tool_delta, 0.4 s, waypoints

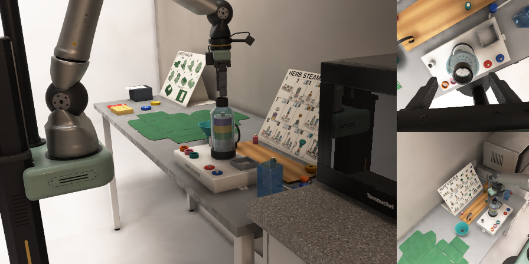R 61 229 1247, 0 100 0, 4 0 -100, 85. Base. Camera 491, -1 28 96, 100 4 0

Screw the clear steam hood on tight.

R500499533500500500465
